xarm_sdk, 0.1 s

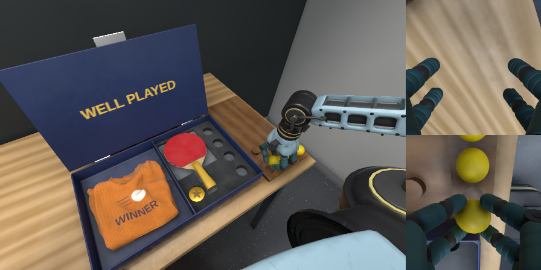R 303 -423 872, 1 0 -100, -100 -1 -1, 12, tips 18 -14 129, 19 14 130, -19 14 129, -19 -15 129. L 396 286 991, 0 0 -100, -87 50 0, 69, tips 19 43 131, 19 -42 131, -19 -43 131, -19 43 131. Base. Head -32 49. Camera 119 -41 1404, 56 -35 -75, -52 -85 0
right.set_servo_cartesian([303.4, -423.2, 871.7, -179.7, 0.0, -89.5])
right.set_gripper_position(93)
right.move_thumb(18.4, -14.0, 129.3)
right.move_index(18.6, 14.4, 129.7)
right.move_middle(-18.6, 14.0, 129.3)
right.move_ring(-18.6, -14.6, 129.4)
left.set_servo_cartesian([395.8, 286.0, 991.1, 180.0, -0.2, -119.9])
left.set_gripper_position(526)
left.move_thumb(18.7, 43.0, 131.2)
left.move_index(18.6, -42.3, 131.5)
left.move_middle(-18.6, -42.9, 130.8)
left.move_ring(-18.6, 42.5, 130.8)
base.move(0.0, 0.0, 0.0)
head.move(-31.6, 48.7)

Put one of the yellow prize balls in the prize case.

right.set_gripper_position(2)
right.move_thumb(18.0, -13.4, 128.9)
right.move_index(19.6, 9.8, 128.2)
right.move_middle(-17.6, 12.2, 128.8)
right.move_ring(-17.6, -9.1, 127.3)
left.set_servo_cartesian([395.8, 285.9, 991.1, 180.0, -0.2, -119.9])
left.set_gripper_position(528)
left.move_thumb(18.7, 43.2, 131.2)
left.move_index(18.6, -42.7, 131.5)
left.move_middle(-18.6, -43.2, 130.8)
left.move_ring(-18.6, 42.9, 130.8)
head.move(-31.4, 48.7)
